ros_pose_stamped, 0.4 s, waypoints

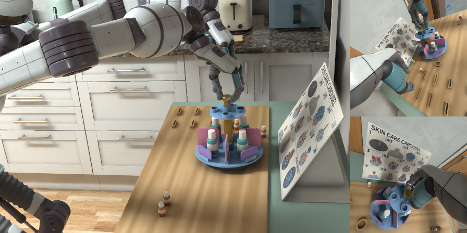R 845 8 229, -1 2 -100, 90 -44 -2, 18, tips 19 39 152, 34 78 154, 8 76 153. L 809 306 218, 0 0 -100, -70 71 0, 19, tips 22 -30 153, 23 -86 155, 9 -54 93. Base. Camera 963 -1377 821, -18 89 -42, 98 16 -8
right_pose: {position: {x: 0.8453, y: 0.0077, z: 0.2286}, orientation: {x: -0.848, y: -0.529, z: -0.001, w: 0.011}}
right_gripper: {position: 0.0182}
right_thumb: {thumb_x: 0.0192, thumb_y: 0.0386, thumb_z: 0.1524}
right_index: {index_x: 0.0339, index_y: 0.0781, index_z: 0.1540}
right_middle: {middle_x: 0.0084, middle_y: 0.0762, middle_z: 0.1527}
left_pose: {position: {x: 0.8090, y: 0.3065, z: 0.2176}, orientation: {x: -0.379, y: 0.925, z: -0.001, w: 0.002}}
left_gripper: {position: 0.0195}
left_thumb: {thumb_x: 0.0215, thumb_y: -0.0300, thumb_z: 0.1530}
left_index: {index_x: 0.0227, index_y: -0.0858, index_z: 0.1551}
left_middle: {middle_x: 0.0089, middle_y: -0.0540, middle_z: 0.0932}
base: {forward: 0.0000, left: 0.0000, turn_left: 0.000}

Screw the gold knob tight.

right_pose: {position: {x: 0.8475, y: 0.0079, z: 0.2285}, orientation: {x: -0.994, y: -0.108, z: 0.002, w: 0.000}}
right_gripper: {position: 0.0038}
right_thumb: {thumb_x: 0.0242, thumb_y: 0.0584, thumb_z: 0.1465}
right_index: {index_x: 0.0316, index_y: 0.0692, index_z: 0.1510}
right_middle: {middle_x: 0.0081, middle_y: 0.0704, middle_z: 0.1509}
left_pose: {position: {x: 0.8096, y: 0.3064, z: 0.2171}, orientation: {x: -0.379, y: 0.925, z: -0.002, w: 0.002}}
left_thumb: {thumb_x: 0.0213, thumb_y: -0.0301, thumb_z: 0.1531}
left_index: {index_x: 0.0224, index_y: -0.0863, index_z: 0.1551}
left_middle: {middle_x: 0.0089, middle_y: -0.0541, middle_z: 0.0933}
base: {forward: 0.0001, left: 0.0001, turn_left: 0.000}
